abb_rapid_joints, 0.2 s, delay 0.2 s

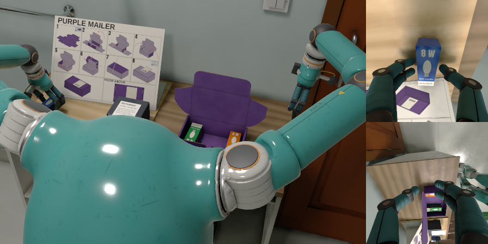R joints 106 68 -95 72 115 -80 -156, 560 -322 224, -1 12 -99, -100 2 1, 30, tips 0 -24 145, 12 23 147, -12 23 147. L joints 69 85 -82 76 102 -49 -95, 514 524 47, 25 -4 -97, 16 99 0, 49, tips 0 34 145, 12 -32 147, -12 -32 147. Torso joints 470. Base. Camera -524 -252 995, 74 19 -64, 28 -96 4
T_ROB_R: MoveAbsJ [105.9,68.5,-95.4,72.3,115.3,-80.4,-156.4], vmax, fine, tool0;
T_ROB_R: g_MoveTo 30.2;
T_ROB_R: Set_thumb [0.0,-24.3,145.3];
T_ROB_R: Set_index [11.5,23.1,147.0];
T_ROB_R: Set_middle [-11.5,22.9,146.9];
T_ROB_L: MoveAbsJ [68.9,84.6,-81.7,76.3,102.4,-49.0,-94.6], vmax, fine, tool0;
T_ROB_L: g_MoveTo 48.5;
T_ROB_L: Set_thumb [0.0,33.5,145.3];
T_ROB_L: Set_index [11.5,-32.0,146.5];
T_ROB_L: Set_middle [-11.5,-32.2,146.6];
Set_torso [469.9];
Set_base [0.0,0.0,0.0];

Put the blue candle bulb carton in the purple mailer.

T_ROB_R: Set_thumb [0.0,-24.7,145.4];
T_ROB_R: Set_index [11.5,23.4,147.4];
T_ROB_R: Set_middle [-11.5,23.5,147.2];
T_ROB_L: MoveAbsJ [68.9,84.5,-81.7,76.3,102.4,-49.0,-94.4], vmax, fine, tool0;
T_ROB_L: g_MoveTo 39.8;
T_ROB_L: Set_thumb [0.0,28.5,145.2];
T_ROB_L: Set_index [11.5,-27.0,146.5];
T_ROB_L: Set_middle [-11.5,-27.2,146.6];
Set_base [0.0,-0.2,0.0];
